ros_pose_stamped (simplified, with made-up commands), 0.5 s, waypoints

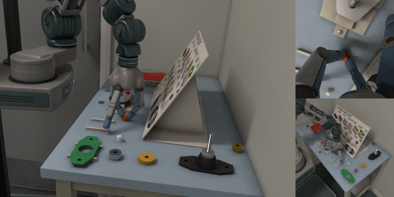R 381 -110 25, 0 0 -100, 88 -48 0, 7, tips 0 -12 157, 109 0 150, 0 14 158, -109 0 150. Base. Camera 395 -987 430, 6 93 -37, 100 -3 7
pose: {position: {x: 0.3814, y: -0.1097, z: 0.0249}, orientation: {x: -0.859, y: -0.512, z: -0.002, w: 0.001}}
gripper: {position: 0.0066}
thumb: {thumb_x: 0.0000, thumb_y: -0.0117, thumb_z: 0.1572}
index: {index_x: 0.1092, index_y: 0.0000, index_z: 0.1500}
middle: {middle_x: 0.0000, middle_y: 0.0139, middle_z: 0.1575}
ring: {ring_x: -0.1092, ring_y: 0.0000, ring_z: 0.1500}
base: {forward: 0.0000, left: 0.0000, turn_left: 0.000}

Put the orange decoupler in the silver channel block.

pose: {position: {x: 0.3801, y: -0.0917, z: 0.0649}, orientation: {x: -0.848, y: -0.530, z: 0.002, w: -0.001}}
gripper: {position: 0.0000}
thumb: {thumb_x: 0.0000, thumb_y: -0.0031, thumb_z: 0.1526}
index: {index_x: 0.0991, index_y: 0.0000, index_z: 0.1551}
middle: {middle_x: 0.0000, middle_y: -0.0001, middle_z: 0.1505}
ring: {ring_x: -0.0991, ring_y: 0.0000, ring_z: 0.1551}
base: {forward: -0.0001, left: 0.0000, turn_left: 0.000}
